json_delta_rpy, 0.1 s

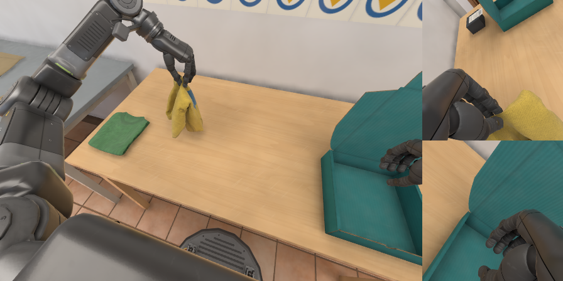R 377 -316 203, 0 0 -100, 100 0 0, 26, tips 15 26 124, 21 68 125, 4 67 126, -13 67 122, -28 70 109. L 485 254 263, 0 0 -100, -25 97 0, 0, tips 14 -39 125, 20 -53 126, 4 -52 126, -13 -47 122, -28 -49 109. Base. Head 18 51. Camera 86 24 565, 56 20 -80, 32 -95 -2

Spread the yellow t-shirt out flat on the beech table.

{"right": {"grip": 0.28}, "left": {"position": {"x": 0.6, "y": -6.6, "z": 1.4}, "rotation": {"roll": 0.0, "pitch": 0.0, "yaw": 2.0}}}
